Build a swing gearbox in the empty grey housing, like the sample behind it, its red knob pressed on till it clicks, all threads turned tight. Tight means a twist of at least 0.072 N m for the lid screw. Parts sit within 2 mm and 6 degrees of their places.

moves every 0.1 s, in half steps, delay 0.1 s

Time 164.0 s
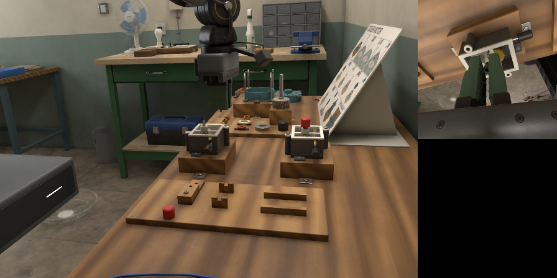C518 R505545441501600500460500408008e436463407

R507542517500434500500
R503524504500464500500
R500508500
hold
hold
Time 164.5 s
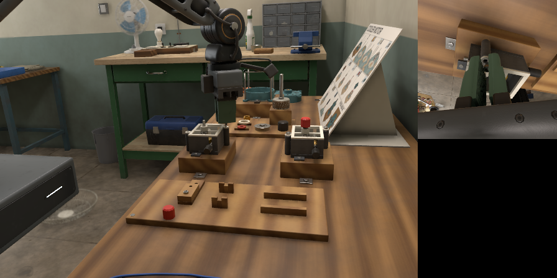C518 R507555447501600499521499402008e440468411

R500500500
R500502502
hold
R500500500502500500500
hold
hold
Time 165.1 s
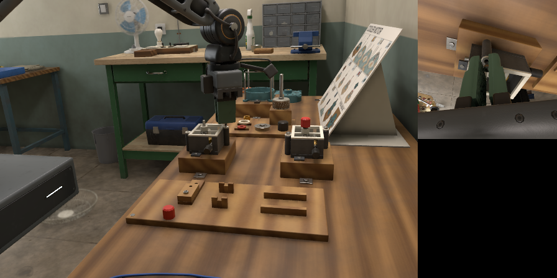C518 R507555448501600500520500402008e440468411

hold
R498502500
R498504500
R500506500
R500506500
R500506500
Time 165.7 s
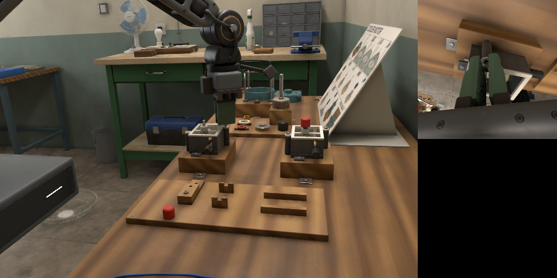C518 R507556448501600500520500402008e441468411

R500506498
R500508498
R500508498
hold
R500506498
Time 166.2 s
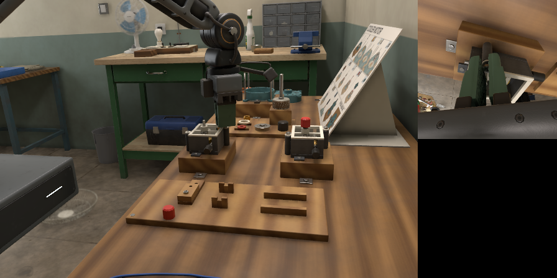C518 R507557448501600501520500402008e441469411

hold
hold
R500506498498548500500
R500506498498598500500
R498506498500622500500
R498506498500624500500
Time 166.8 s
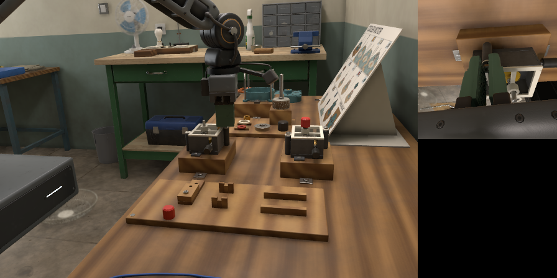C518 R507557448501600500476501403008e441469411

R498506498500624500500
R498504498500624500500
R498504500500622502500
R498504500500622502500
R498504500500624500500
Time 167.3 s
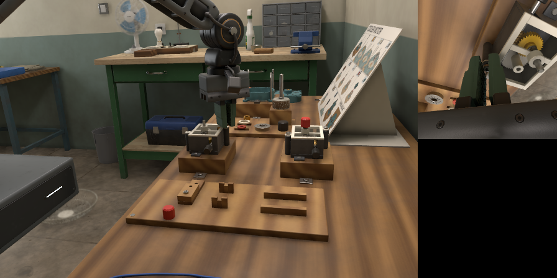C518 R507557448502600500406502467008e441469411

R498504500500624500500
R498504500500624500500
R498504500500624502500
R498504500500624502500
R498504500502622500500
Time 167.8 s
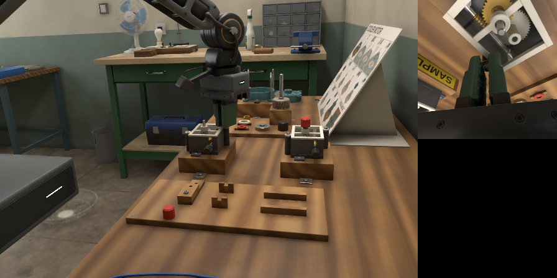C518 R508557448501600500437501578008e441469411

R498504502500622500500
R498504502500624500500
R500504502500624500500
R500502502502624500500
R500502502502624500500
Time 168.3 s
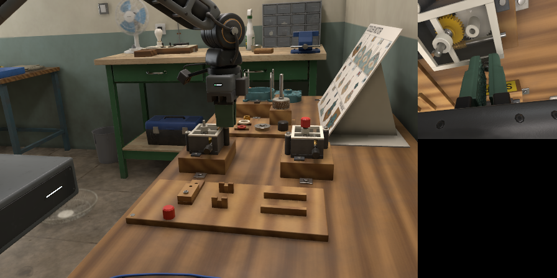C518 R508557448501600499541500591008e441469412

R500502502502624498500
R500502502500622498500
R500502500502622500500
R500502500502624500500
R500502500500624500500
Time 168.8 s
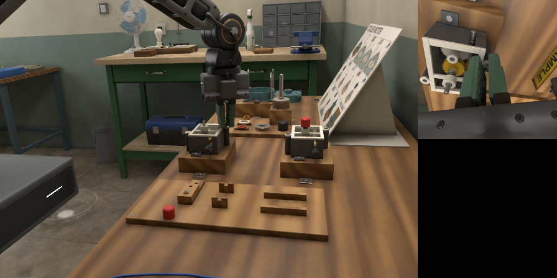C518 R508557448501600500599499515008e441469411

R500502500500622498500
R500502500500614498510
R500502500500572500505
R500502500500528500500
R502502498
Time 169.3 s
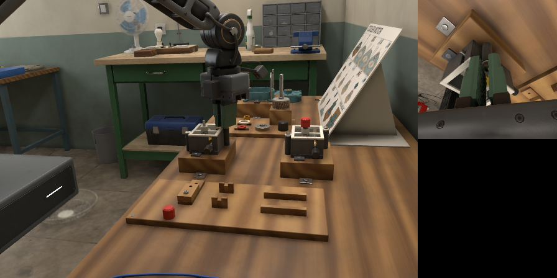C518 R507557448501600500567500425009e441469411

R500500500500492500500
R500500500500450500500
R500500502500404500500
R500500502500380500500
R500498502500376500500
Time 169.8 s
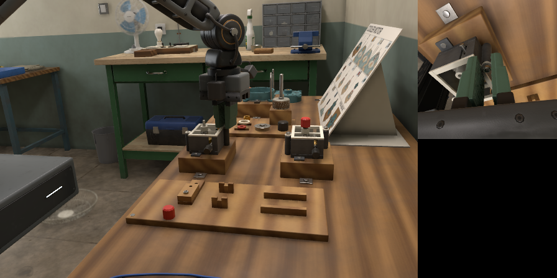C518 R508557448501600500592499462013e441469411

R500500500500376500500
R500500500500376500500
R500500500498376502500
R500500502498376502500
R500500502500376500500
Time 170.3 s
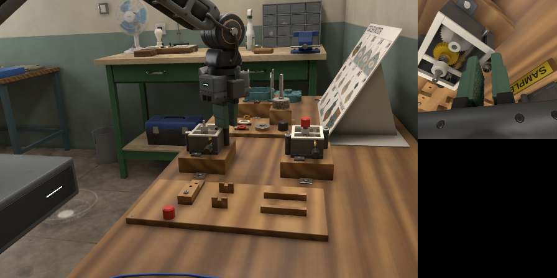C518 R508557448501600500581499558013e441469411

R500500500500376500500
R498498500500376500500
R498500500500376502500
R498500500500376502500
R500500498500376500500
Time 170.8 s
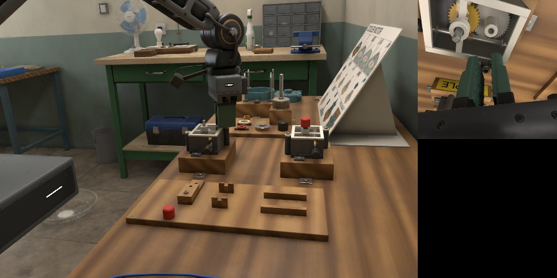C518 R507557448501600500472500596013e441469411

R500500498500376500500
R500500498500376500500
R500500500500376500500
R498500500500376500500
R498500498498376500500
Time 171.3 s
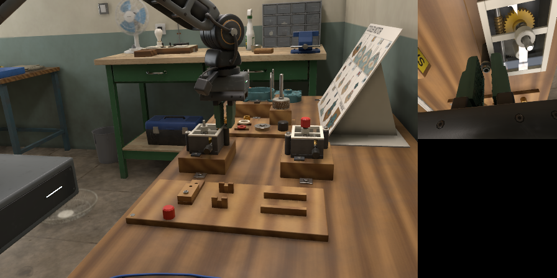C518 R507557448501600501401501516013e441469411

R500500498498376500500
R502500498500376500500
R502500498500376500500
R500500498500378500500
R500500500500376500500
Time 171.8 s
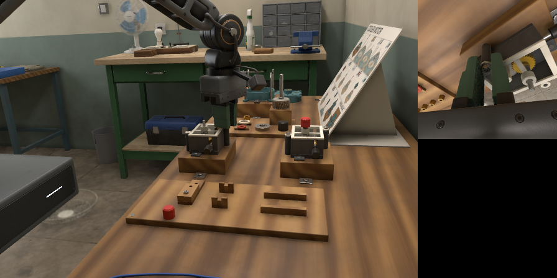C518 R507557448501600500435501424013e441469411

R500498500500376502500
R502498500500384500487
R502500500500426500500
hold
R500500500500496500500
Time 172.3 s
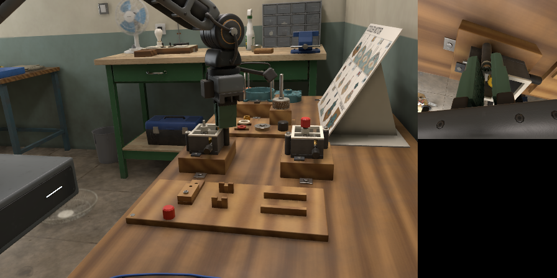C518 R507557448501600500528500404013e441469411

hold
hold
hold
hold
R500500498500550500500
R498500498500600500500
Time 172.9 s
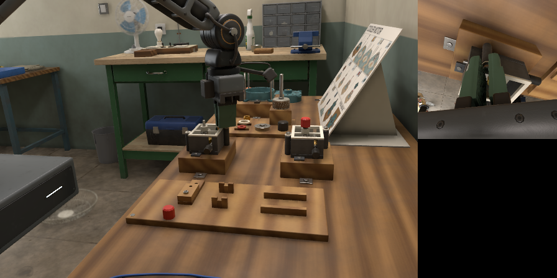C518 R507557448501600500529500404008e441469411

R498500500500622500500
R498500500500624500500
R498500500500624500500
R498500500500624500500
R498500500500624500500
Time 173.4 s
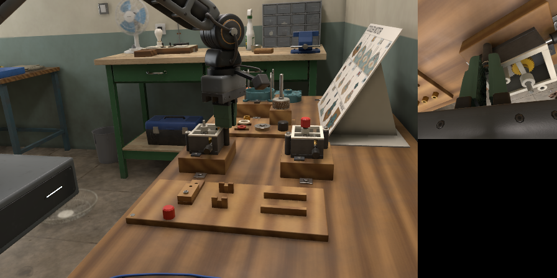C518 R507557448501600500442501419008e441469411

R498500500500624500500
R498500500500624500500
R498500502500624500500
R498500502500624500500
R498500502500622500500
